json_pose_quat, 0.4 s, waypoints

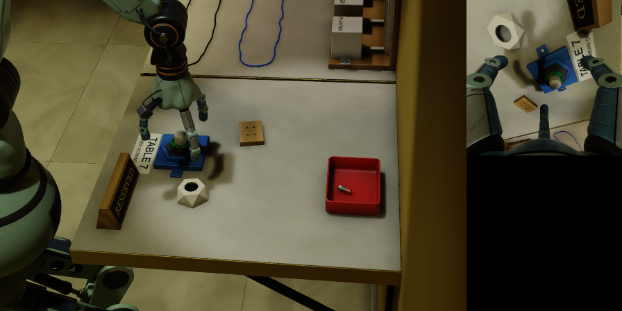R 315 -66 79, 0 1 -100, -22 98 0, 126, tips 0 -71 147, 61 35 147, -62 36 147. Base. Camera 216 -1273 1037, 13 75 -65, 98 -21 -6
{"arm": {"position": [0.315, -0.066, 0.079], "rotation": [0.002, -0.109, 0.994, 0.003], "gripper": 0.126, "thumb": [0.000, -0.071, 0.147], "index": [0.061, 0.035, 0.147], "middle": [-0.062, 0.036, 0.147]}, "base": [0.000, 0.000, 0.000]}

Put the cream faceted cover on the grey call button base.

{"arm": {"position": [0.314, -0.127, 0.076], "rotation": [-0.002, -0.154, 0.988, 0.001], "gripper": 0.097, "thumb": [0.000, -0.061, 0.147], "index": [0.045, 0.025, 0.146], "middle": [-0.047, 0.027, 0.147]}}
